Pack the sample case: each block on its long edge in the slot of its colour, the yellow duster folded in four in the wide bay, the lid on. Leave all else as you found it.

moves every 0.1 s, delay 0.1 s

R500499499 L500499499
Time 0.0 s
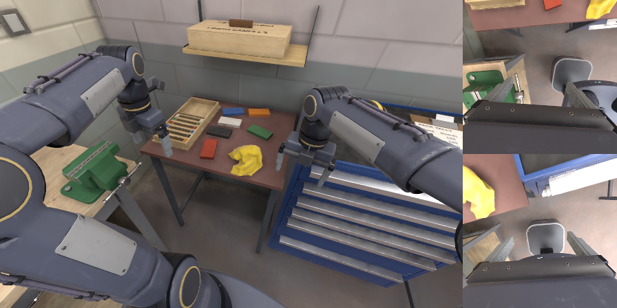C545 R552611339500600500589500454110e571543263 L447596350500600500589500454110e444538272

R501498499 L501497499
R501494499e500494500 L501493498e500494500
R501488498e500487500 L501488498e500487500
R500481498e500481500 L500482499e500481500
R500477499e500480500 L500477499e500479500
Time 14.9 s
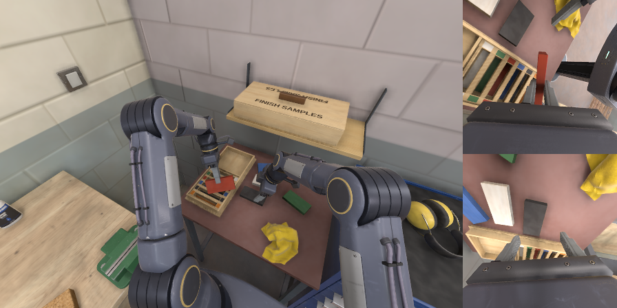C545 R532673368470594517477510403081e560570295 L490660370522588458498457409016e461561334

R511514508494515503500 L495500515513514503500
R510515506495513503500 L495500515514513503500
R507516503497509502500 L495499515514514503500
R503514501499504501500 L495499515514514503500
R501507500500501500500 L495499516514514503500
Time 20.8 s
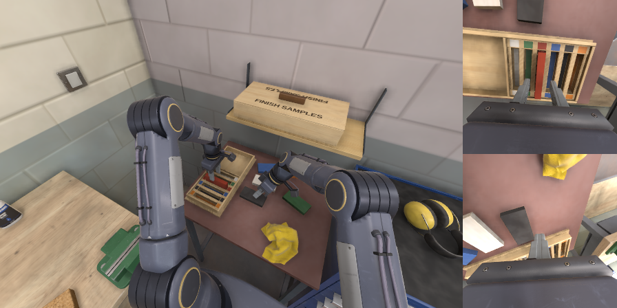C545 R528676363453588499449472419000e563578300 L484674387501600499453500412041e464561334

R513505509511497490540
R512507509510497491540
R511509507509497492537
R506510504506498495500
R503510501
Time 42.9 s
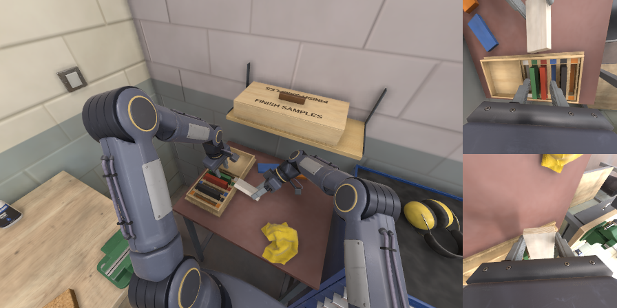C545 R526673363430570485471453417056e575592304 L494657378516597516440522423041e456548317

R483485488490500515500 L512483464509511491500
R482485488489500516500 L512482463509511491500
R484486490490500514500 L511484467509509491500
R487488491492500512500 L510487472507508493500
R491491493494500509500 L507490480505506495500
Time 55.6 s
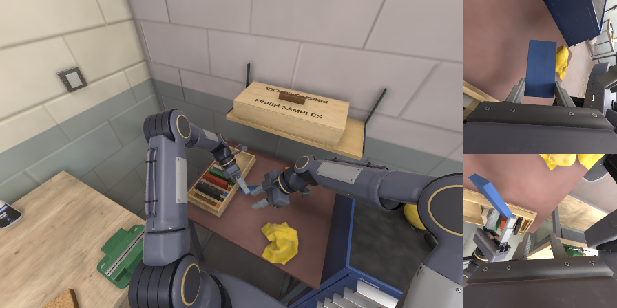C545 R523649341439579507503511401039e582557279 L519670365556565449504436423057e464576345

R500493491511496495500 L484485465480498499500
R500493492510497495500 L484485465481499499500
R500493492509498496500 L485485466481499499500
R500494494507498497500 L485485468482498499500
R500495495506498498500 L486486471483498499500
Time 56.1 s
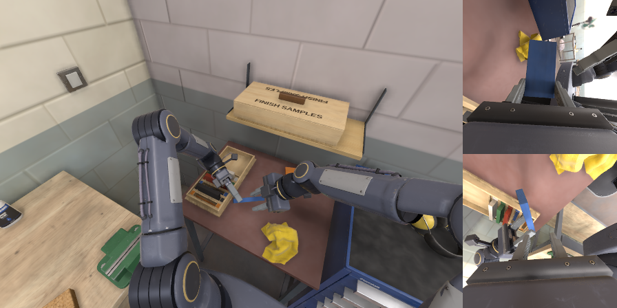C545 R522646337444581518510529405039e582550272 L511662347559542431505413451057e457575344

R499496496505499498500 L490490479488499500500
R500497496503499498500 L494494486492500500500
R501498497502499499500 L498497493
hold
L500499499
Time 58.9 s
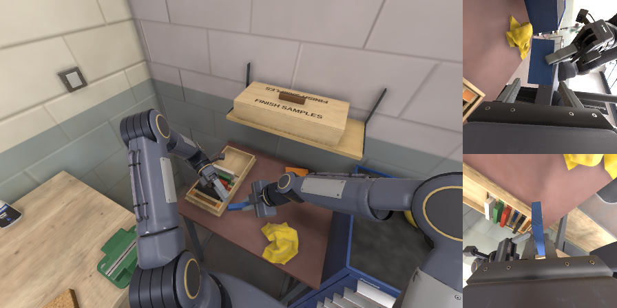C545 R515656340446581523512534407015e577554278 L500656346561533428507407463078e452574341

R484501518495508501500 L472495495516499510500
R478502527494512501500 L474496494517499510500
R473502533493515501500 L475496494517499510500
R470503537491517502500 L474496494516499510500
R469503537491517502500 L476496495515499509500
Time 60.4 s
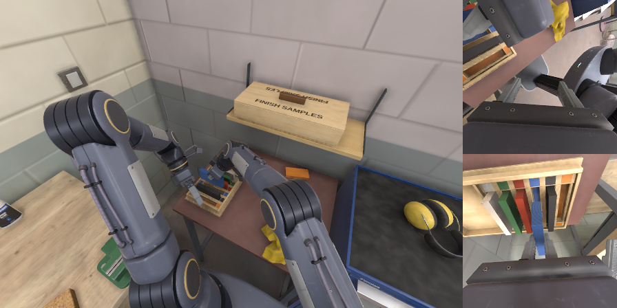C545 R481665380456587523453500412015e533585298 L475652343545579458533442425078e447549313

hold
R501500498
R501505498
R501512499500500499500
R500517499498500495500
R500518499496500492500
R499514499496500493500
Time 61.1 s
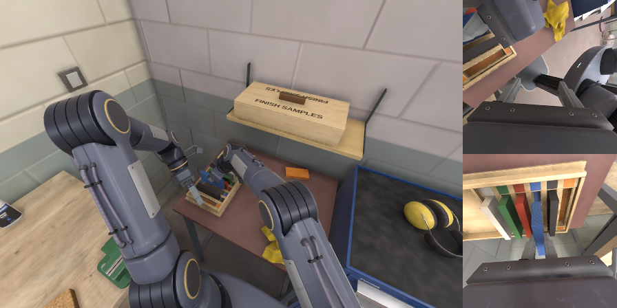C545 R482669380457587523453500412015e531588299 L475652343545579458533442425078e447549313

R500511499497500495500
R500508499
R499507499
R499505499501500501500
R498503500501500502500
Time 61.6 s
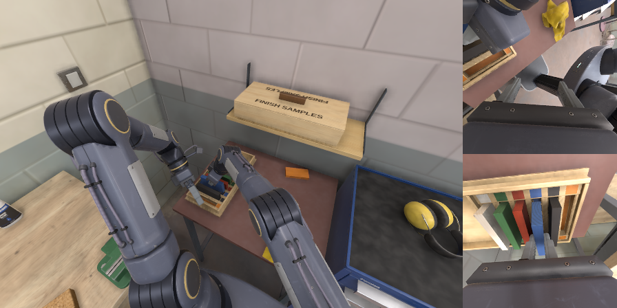C545 R481676380465592518453500412015e528597300 L475652343545579458533442425078e447549313

R500503500502500503500
R501505498503500505500
R501506498503500505500
R501508498502500504500
R502509498502500504500 L500499499
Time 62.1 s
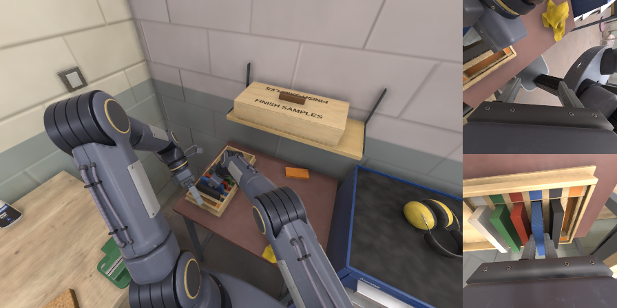C545 R481679381460589521453500412015e530595301 L475652343545579458533442425078e447549313

R502507497502500503500
R501504497
R501501498
hold
hold
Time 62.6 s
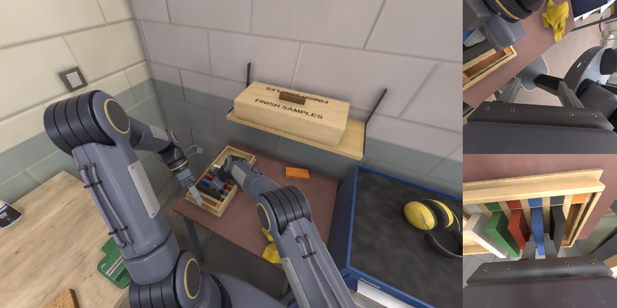C545 R481683380456587523453500412015e532595301 L475652343545579458533442425078e447549313

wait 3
R501500498
hold
R501500499500500500500
hold
R500500499500500500510
R500500498500500500507
hold
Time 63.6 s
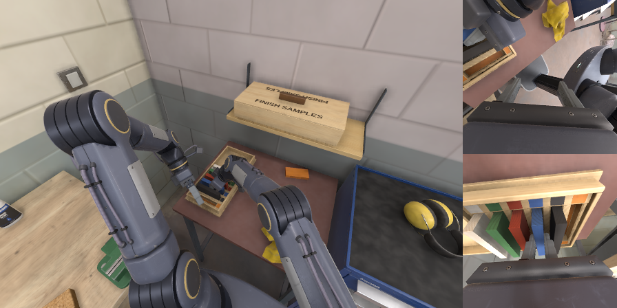C545 R482683380456587523453500412015e533595302 L475652343545579458533442425078e447549313

hold
R500500499
hold
hold
hold
R501497499
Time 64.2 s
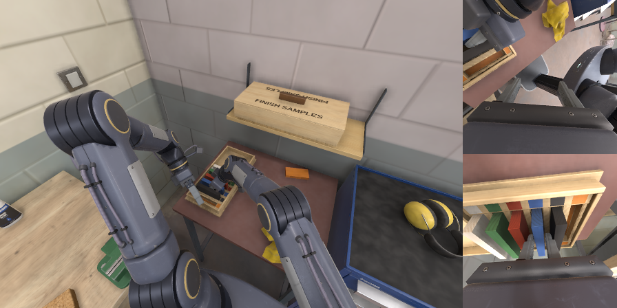C545 R482683380456587523453500412022e533596302 L475652343545579458533442425078e447549313

R501492498
R500485498501500500527
R500471498
R503461499500499499500
R514464501502495496500
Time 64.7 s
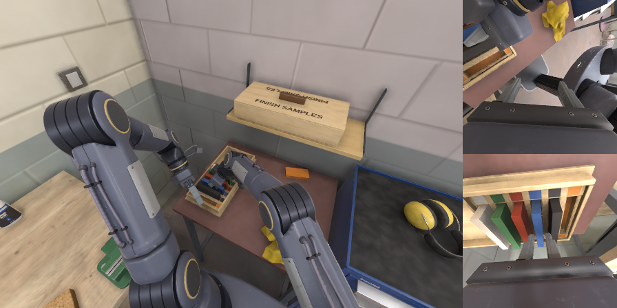C545 R482674380456587524453500412022e533591300 L475652343545579458533442425078e447549313

R525476503504491492500
R532489505505488489500
R534499506506487488500
R534505505506486487500
R532505505506487487500
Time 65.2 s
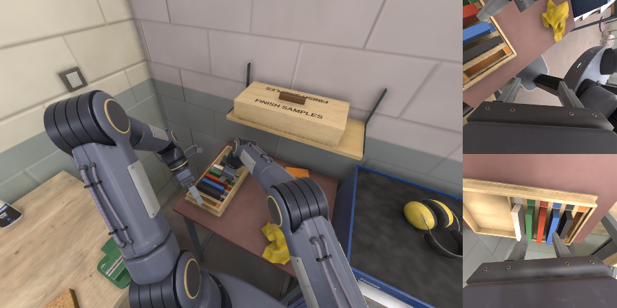C545 R496667383467591524472515405049e536584299 L475652343545579458533442425078e447549313

R531504505506487488500
R532504505506487488500
R532504505506486487500
R530504505507487487500
R529503505507487487500
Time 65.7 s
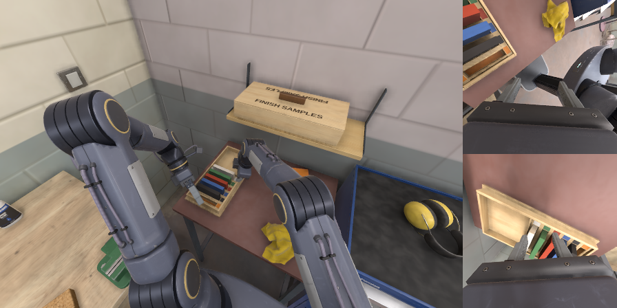C545 R511669386480594527498527404049e539584300 L475652343545579458533442425078e447549313

R528503505506487488500
R528503505506487488500
R528504504506487487500
R528503505506486487500
R527502505506487488500
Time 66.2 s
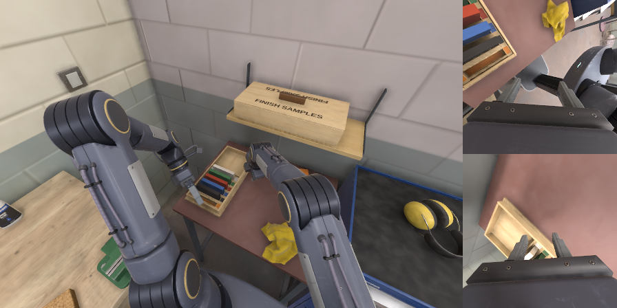C545 R526672390494593536529536411049e541582299 L475652343545579458533442425078e447549313

R528502505506487488500
R527503505506487488500
R527503505506487488500
R527502505506487488500
R528502505506487487500
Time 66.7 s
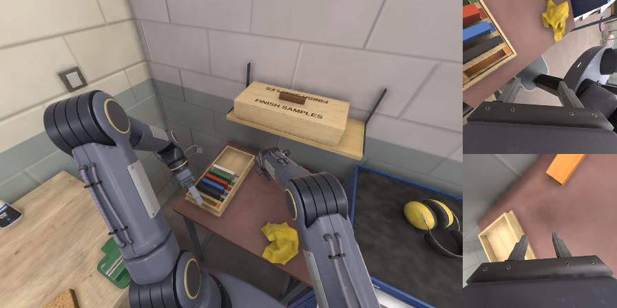C545 R541674394505588547560535428049e544581300 L475652343545579458533442425078e447549313

R528502506506487487500
R528502506506487488500
R529502506507486488500
R529502506507487488500
R529502506506487487500
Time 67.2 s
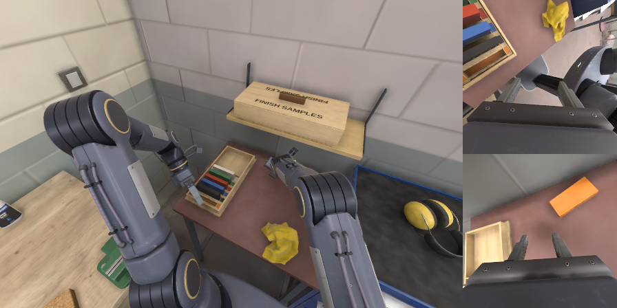C545 R555675398511581558580527447049e549581301 L475652343545579458533442425078e447549313

R530503506506487487500
R530503506506486488500
R531503507506487488500
R534503509506487488500
R535507517506488489500
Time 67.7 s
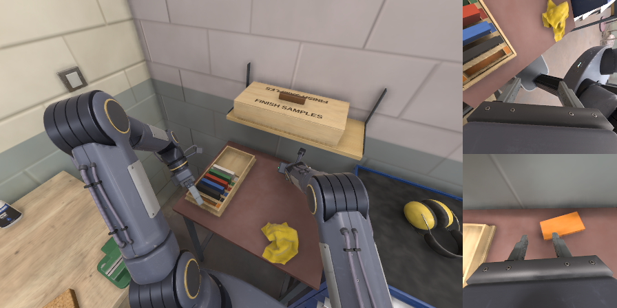C545 R572677403512570570596509474049e556584303 L475652343545579458533442425078e447549313

R535511525505490491500
R530514532503494494500
R523511534
R517507527
R511502517
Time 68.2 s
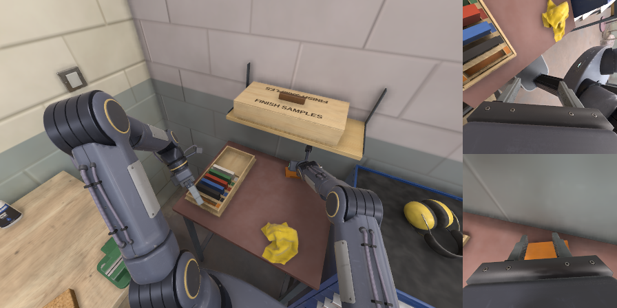C545 R587684419511564576599500486049e574601307 L475652343545579458533442425078e446549313

R504499507
hold
hold
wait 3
R499498498
hold
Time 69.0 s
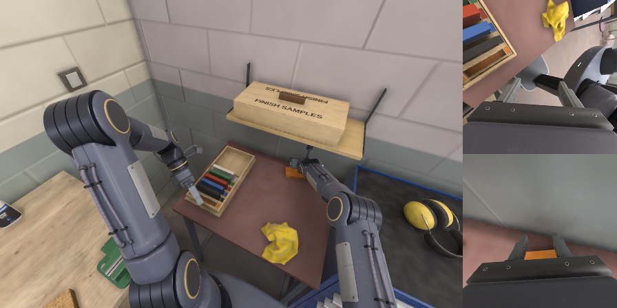C545 R589684422511564576599500486049e578610308 L475652343545579458533442425078e446549313

hold
hold
R500503498
R500508498
R500513499
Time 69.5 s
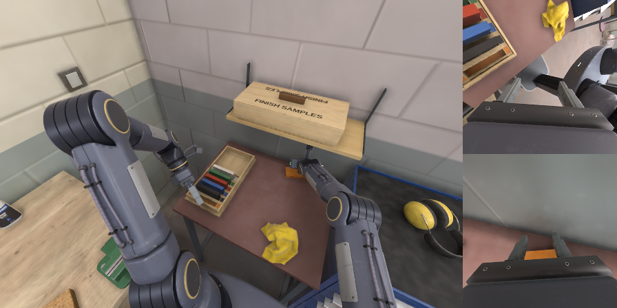C545 R588685422511564576599500486049e578610308 L475652343545579458533442425078e446549313

R500516499
R500516497
R500511495
R499505493500498500500
R497501490500497500500
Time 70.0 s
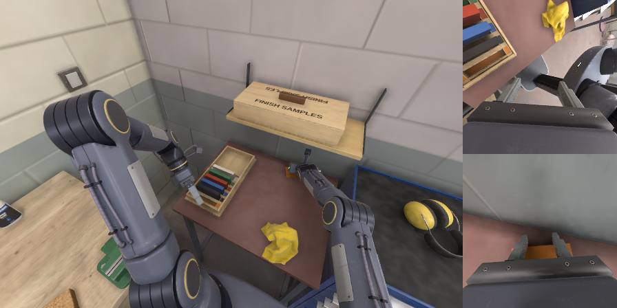C545 R588692421511564576599500485049e577615308 L475652343545579458533442425078e446549313

R497501487500495500500
R494501485500491500500
R493501481500488501500
R491500477500485501500
R489500475500483500500
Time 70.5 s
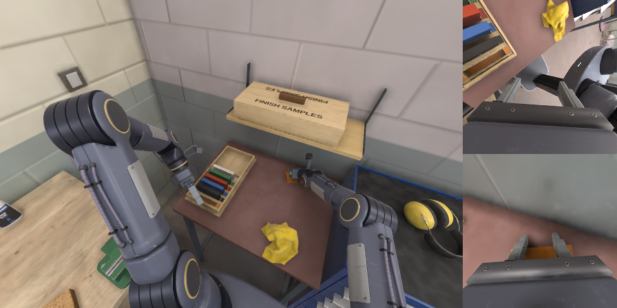C545 R586693414499564577600500501049e585609306 L475652343545579458533442425078e447549313

R488499476500483500500
R490498479500485500500
R493498483500488500500
R495498488500492501500
R496499492500495501500
